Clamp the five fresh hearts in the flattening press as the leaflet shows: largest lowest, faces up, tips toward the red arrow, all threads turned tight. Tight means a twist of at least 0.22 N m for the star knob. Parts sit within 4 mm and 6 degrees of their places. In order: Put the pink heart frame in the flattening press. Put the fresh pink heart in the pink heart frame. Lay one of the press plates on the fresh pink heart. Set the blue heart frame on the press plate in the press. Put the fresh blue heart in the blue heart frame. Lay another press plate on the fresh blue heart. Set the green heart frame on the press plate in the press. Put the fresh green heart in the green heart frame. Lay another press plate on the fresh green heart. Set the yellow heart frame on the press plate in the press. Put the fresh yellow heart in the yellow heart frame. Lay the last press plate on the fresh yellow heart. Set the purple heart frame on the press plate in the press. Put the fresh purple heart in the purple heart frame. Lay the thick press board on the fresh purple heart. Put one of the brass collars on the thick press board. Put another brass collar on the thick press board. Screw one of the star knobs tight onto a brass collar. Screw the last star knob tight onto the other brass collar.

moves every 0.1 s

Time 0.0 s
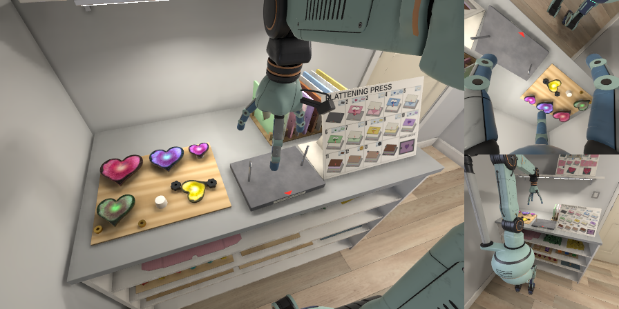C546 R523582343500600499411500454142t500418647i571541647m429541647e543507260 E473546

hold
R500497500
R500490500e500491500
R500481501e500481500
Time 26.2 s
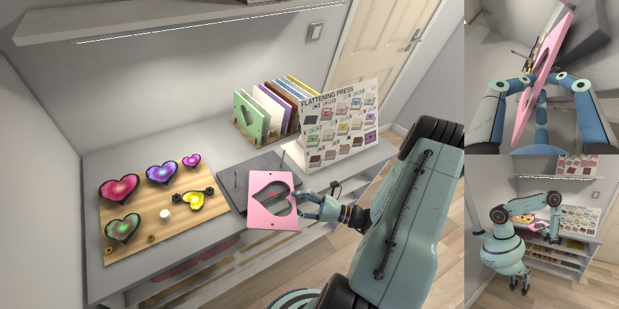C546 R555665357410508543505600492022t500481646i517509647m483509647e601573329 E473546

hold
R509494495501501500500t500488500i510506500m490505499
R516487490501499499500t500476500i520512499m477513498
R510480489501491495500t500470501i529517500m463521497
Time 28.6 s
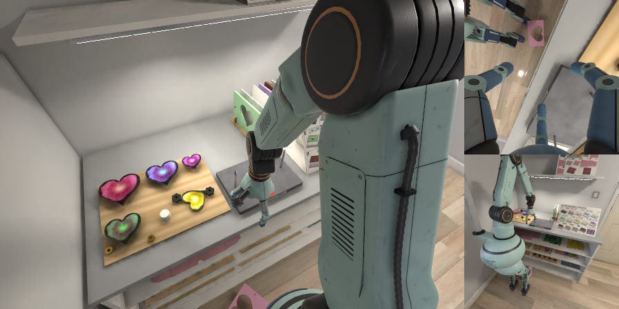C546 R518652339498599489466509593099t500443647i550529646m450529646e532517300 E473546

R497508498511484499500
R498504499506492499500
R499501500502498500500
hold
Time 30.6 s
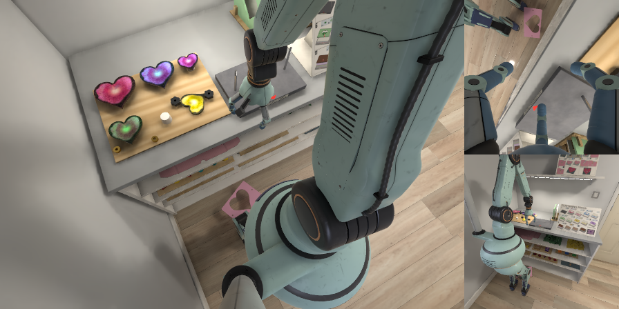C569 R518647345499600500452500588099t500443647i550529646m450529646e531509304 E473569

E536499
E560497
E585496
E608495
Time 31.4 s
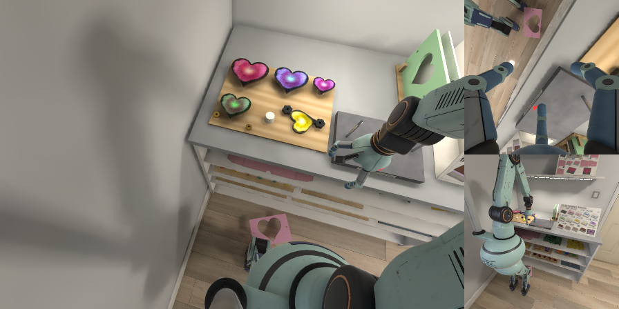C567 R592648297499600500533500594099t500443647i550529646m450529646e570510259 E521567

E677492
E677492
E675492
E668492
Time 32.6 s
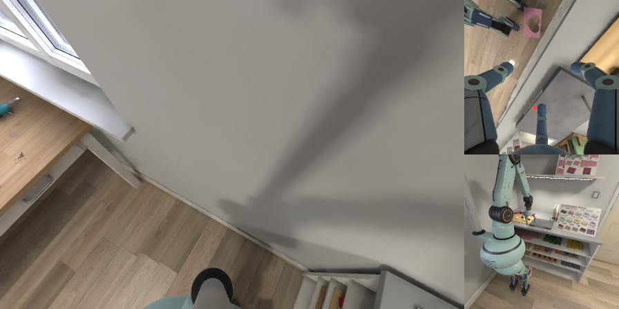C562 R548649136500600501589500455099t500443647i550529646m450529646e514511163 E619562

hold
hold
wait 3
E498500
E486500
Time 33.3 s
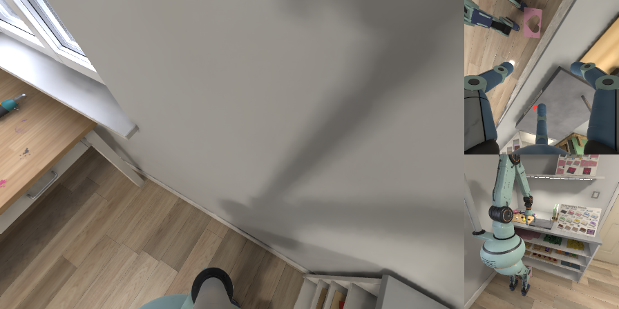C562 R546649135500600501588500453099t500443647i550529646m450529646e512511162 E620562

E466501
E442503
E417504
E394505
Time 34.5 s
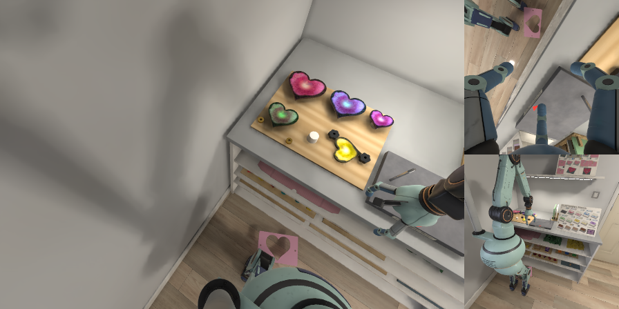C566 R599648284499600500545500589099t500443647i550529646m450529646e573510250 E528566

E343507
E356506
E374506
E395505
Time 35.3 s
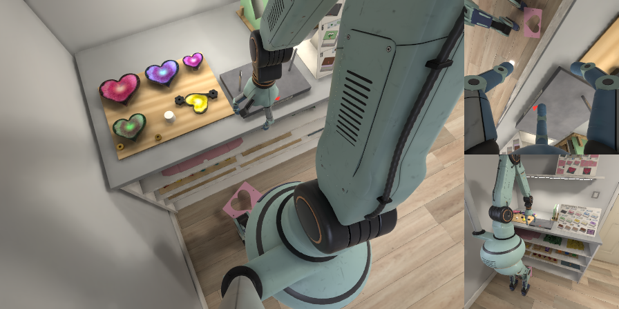C569 R519647345499600500454500589099t500443647i550529646m450529646e532509303 E474569

hold
hold
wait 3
B499500500
B493500500
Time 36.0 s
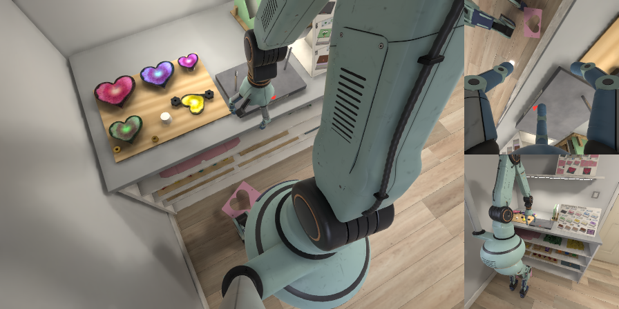C569 R517647345499600500452500588099t500443647i550529646m450529646e531509304 E473569

B484500500
B473500500
B463500500
B455500500
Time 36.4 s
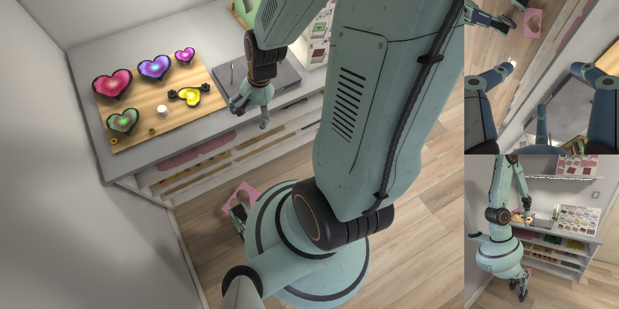C569 R518648345500600499452500588099t500443647i550529646m450529646e531509304 E473569

B448500499
B442500499
B437500500
B435500500
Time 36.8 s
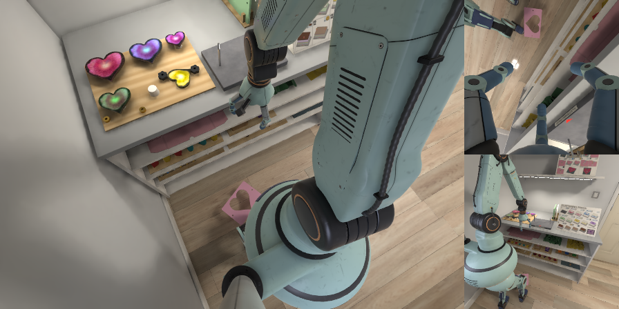C569 R517647345499600499452500588099t500443647i550529646m450529646e531509304 E473569

B434500499
B434500499
B436500500
B440500500
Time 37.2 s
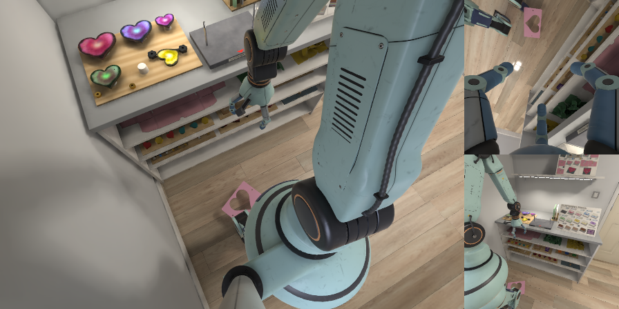C569 R517647345499600500452500588099t500443647i550529646m450529646e530509304 E473569

B444500500
B451500500
B459500500
R500501501 B468500499
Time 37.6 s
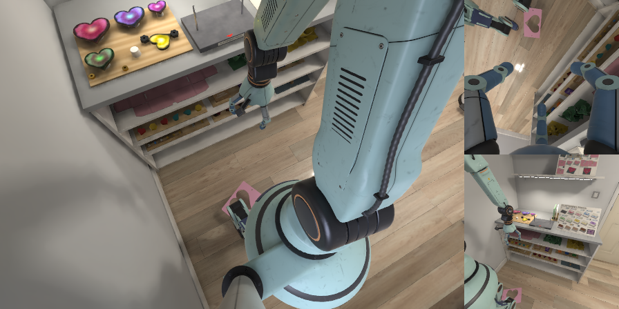C569 R517647345499600500452500588099t500443647i550529646m450529646e530509305 E473569

B478500499
B489500500
hold
hold
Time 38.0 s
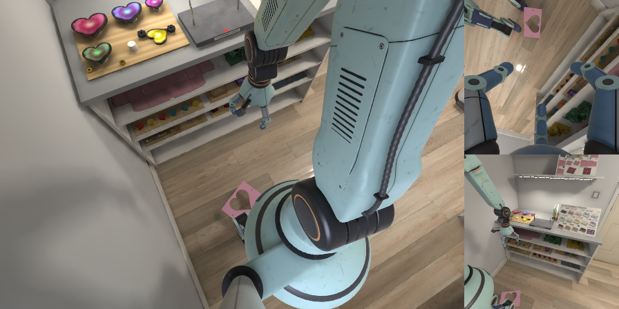C569 R517647345499600500452500588099t500443647i550529646m450529646e530509304 E473569

hold
hold
hold
R496510505500507500500
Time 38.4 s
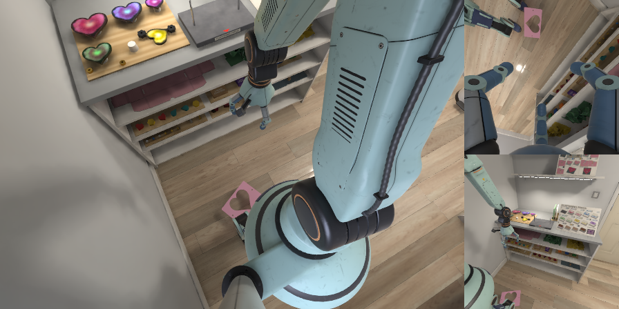C569 R518648345499600500452500588099t500443647i550529646m450529646e531509304 E473569

R491520511500515500500
R487529515500521500500
R485534518500525500500
R484536518500527501500
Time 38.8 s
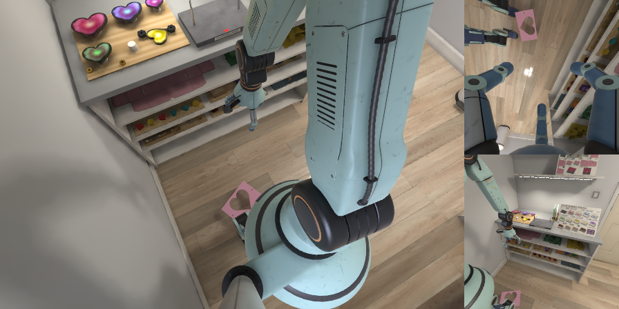C569 R513659351500600499481501598099t500443647i550529646m450529646e525518317 E473569

R484536518501527501500
R485537517501527500500
R485538516501527500500
R487540514501527501500
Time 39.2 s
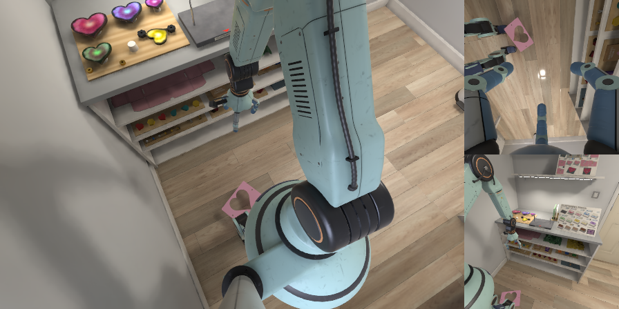C569 R506676359500600500522500598099t500443647i550529646m450529646e517532330 E473569

R488542512500527501500
R489545510500527501500
R490547509501527500500
R491549506501527500500
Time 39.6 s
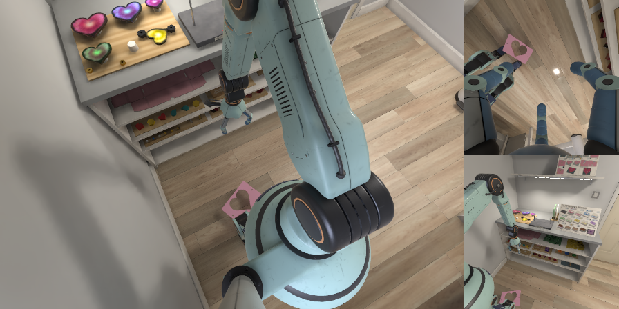C569 R501696363500600500560500580099t500443647i550529646m450529646e511550340 E473569

R492551504501527501500
R494552502501527501500
R495554500500527500500
R495556499500527500500
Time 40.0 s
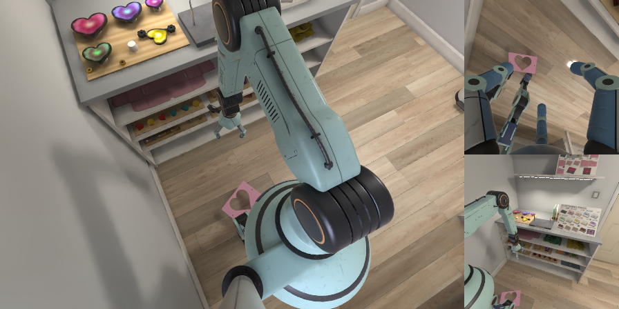C569 R498716365500600500585500553099t500443647i550529646m450529646e506572347 E473569

R496556498501527500500
R496556498501527501500
R496554497501526501500
R497545498501521500500
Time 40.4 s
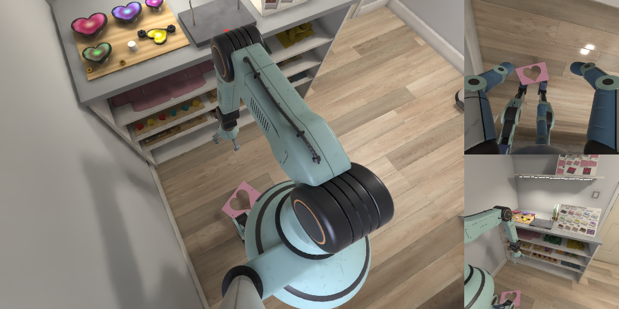C569 R496744364500600499600500510099t500443647i550529646m450529646e503596349 E473569

R498533499501515500500
R499518499500508500500
hold
hold
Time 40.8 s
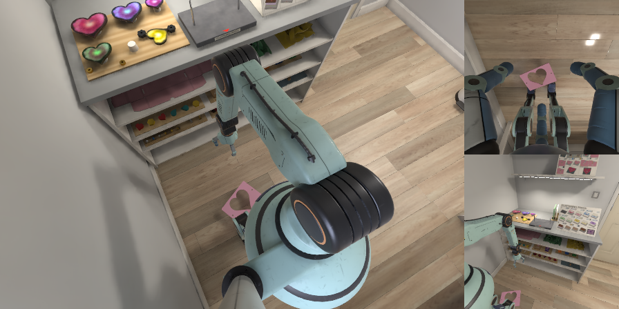C569 R496753363501600499600499496099t500443647i550529646m450529646e503605348 E473569

hold
hold
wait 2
R499500501
hold
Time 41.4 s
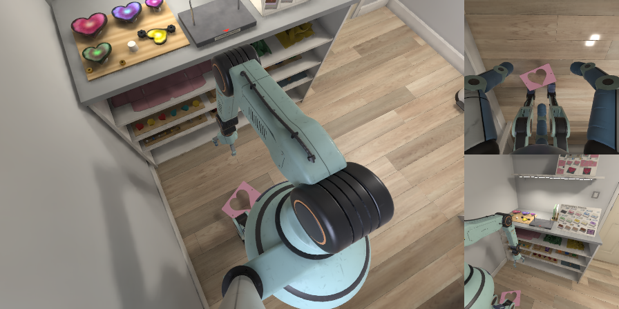C569 R495753364500600500600500496099t500443647i550529646m450529646e503605348 E473569

R500500500
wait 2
R501501499
R501505498e501505498
R501511497e502511496
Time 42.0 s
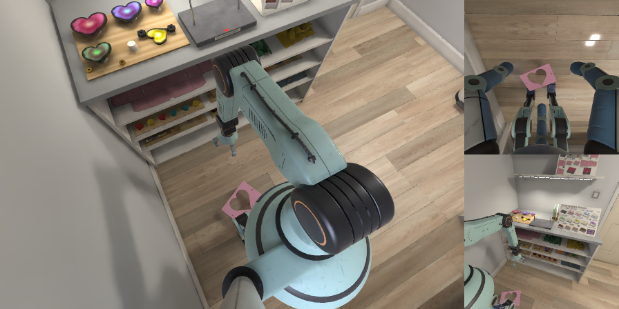C569 R496754362501600499600499496099t500443647i550529646m450529646e503605347 E473569

R502516496e503517494
R500517499e503519494
R500522500e503523494
R499521503e503522495
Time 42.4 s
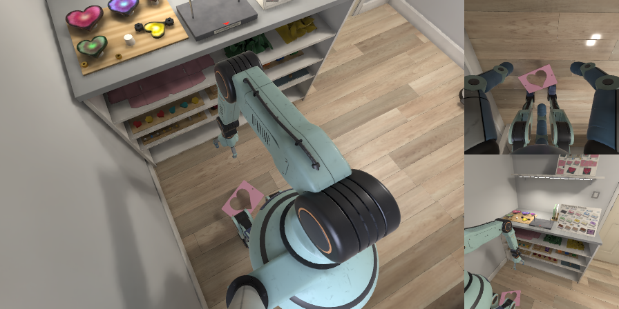C569 R497755361500600500600500496099t500443647i550529646m450529646e504606344 E473569

R499522502e503523495
R499521501e502523496
R499518501e501519496
R499518502e501518498
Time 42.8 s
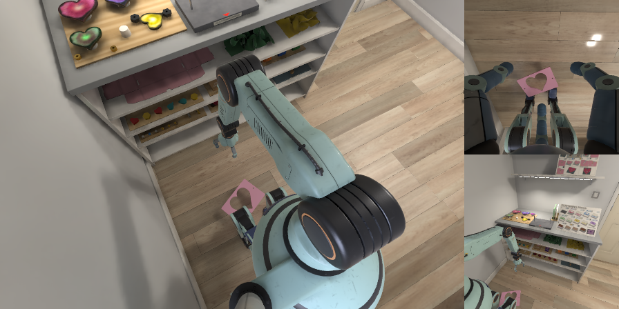C569 R497754361500600500600500496099t500443647i550529646m450529646e506607342 E473569

R499521501e501522498
R500521501e501522498
R500521501e502522499
R499520501e501520499
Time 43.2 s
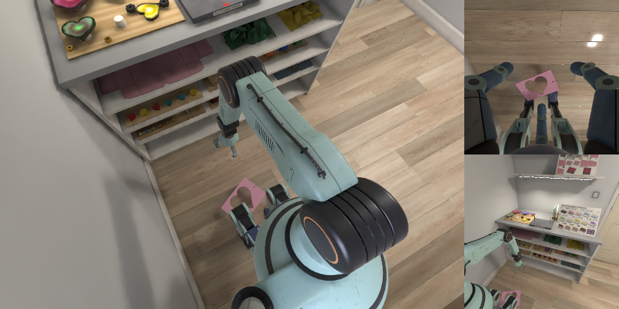C569 R497754361500600500600500496099t500443647i550529646m450529646e506607341 E473569

R499522501e500522499
R500523500e500523499
R500521500e500521500
R500520501e500520501
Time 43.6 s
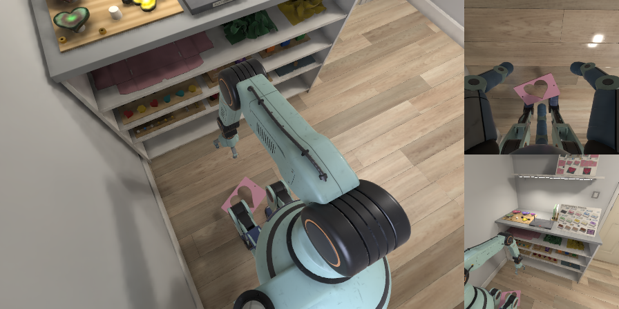C569 R497754361500600500600500496099t500443647i550529646m450529646e507607339 E473569

R500522500e500521501
R500521500e499521501
R500520500e499520502
R500520501e499519503
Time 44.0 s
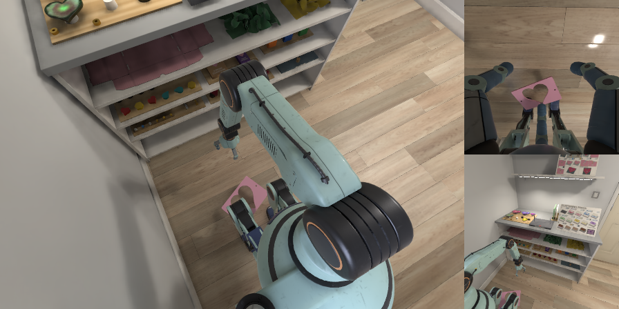C569 R498754359500600500600500496099t500443647i550529646m450529646e508607338 E473569

R500521501e499520503
R499520500e498519503
R499519500e498518504
R500519500e498518505
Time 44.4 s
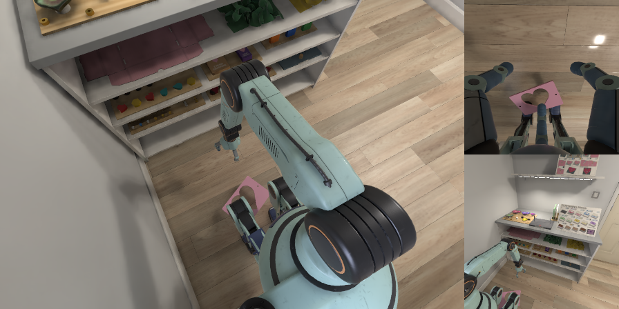C569 R499753356500600500600500496099t500443647i550529646m450529646e508605337 E473569

R500518500e498516505
R500514501e498513505
R500509501e499508504
R499501501
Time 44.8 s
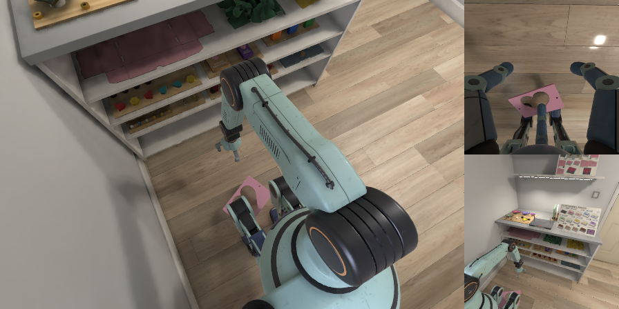C569 R499752355500600500600500496099t500443647i550529646m450529646e508605337 E473569

R500502500
hold
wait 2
R500499500
R500493500e501493499
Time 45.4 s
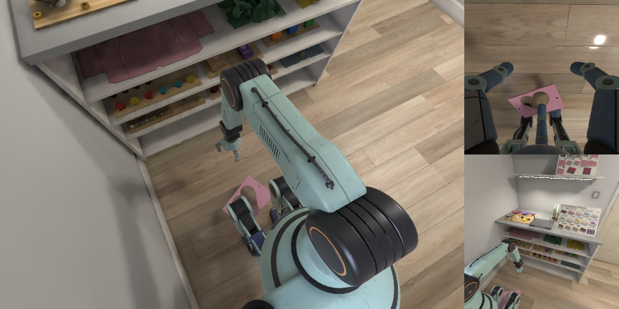C569 R500752355500600500600500496099t500443647i550529646m450529646e508605337 E473569

R500487500e501487497
R499485500e502486496
R500489500e501490497
R500497500
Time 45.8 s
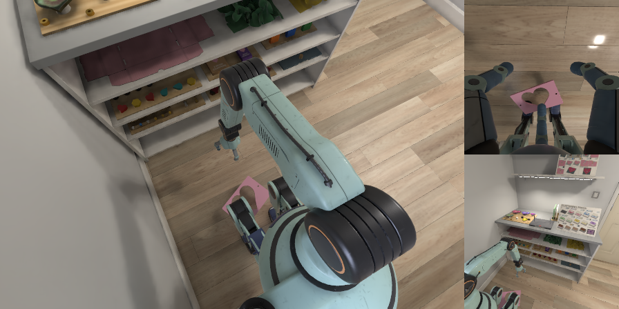C569 R499752357500600500600500496099t500443647i550529646m450529646e508605338 E473569

hold
hold
hold
hold
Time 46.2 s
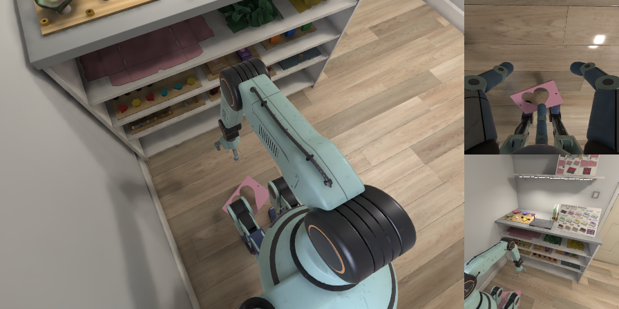C569 R499752357500600500600500496099t500443647i550529646m450529646e508605338 E473569

R506506495499504499500t500507500i492496500m507495500
R512512489498508499500t500511500i489494500m511493500
R517518484497512498500i489494500
R521522480496514498500t500507500i495497500m504498500
